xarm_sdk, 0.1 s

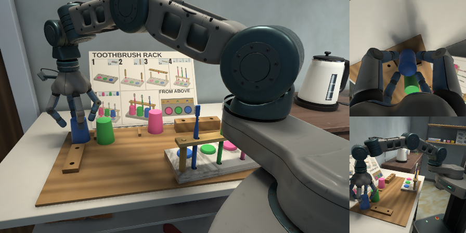R 738 -4 843, 0 -1 -100, -28 -96 1, 65, tips 0 -42 157, 42 0 157, 0 42 157, -42 0 158. Base. Camera 87 300 1147, 58 -71 -40, -77 -64 3
arm.set_servo_cartesian([738.3, -4.2, 843.2, 179.7, -0.3, -16.4])
arm.set_gripper_position(344)
arm.move_thumb(0.0, -42.1, 157.3)
arm.move_index(41.8, 0.0, 157.2)
arm.move_middle(0.0, 41.8, 157.2)
arm.move_ring(-41.8, 0.0, 157.6)
base.move(0.0, 0.0, 0.0)

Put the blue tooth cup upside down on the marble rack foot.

arm.set_servo_cartesian([737.5, -5.3, 843.1, 179.7, -0.3, -16.4])
arm.set_gripper_position(312)
arm.move_thumb(0.0, -37.1, 157.3)
arm.move_index(37.8, 0.0, 157.2)
arm.move_middle(0.0, 37.8, 157.2)
arm.move_ring(-36.8, 0.0, 157.6)
base.move(0.1, 0.0, 0.0)
